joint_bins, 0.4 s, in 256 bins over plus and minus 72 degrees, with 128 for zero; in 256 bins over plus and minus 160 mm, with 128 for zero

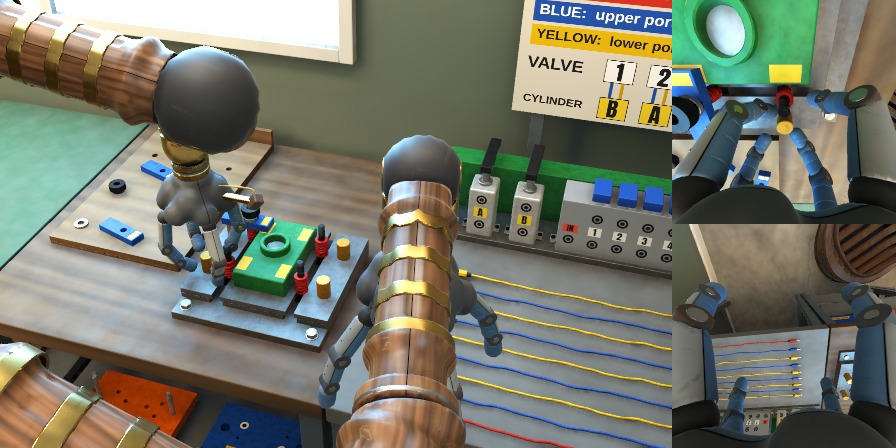R joints 46 67 -90 111 68 -98 -27, 620 -163 223, 0 0 -100, 0 100 0, 195, tips 0 -110 179, 109 0 179, 0 109 179, -109 0 179. L joints -40 82 130 123 -58 -62 2, 457 336 63, 0 0 -100, 10 -99 0, 80, tips 0 57 179, 27 1 179, 0 -42 178, -27 0 179. Torso joints 516. Base. Camera 328 -757 952, 25 75 -61, 94 -34 -3

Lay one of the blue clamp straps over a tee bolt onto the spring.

128 128 128 128 128 128 128 255 128 128 128 128 128 128 128 128 128 128 128 128 127 133 123 133 123 125 128 116 128 128 128 128 128 128 128 122 128 128 128 128 128 128 128 128
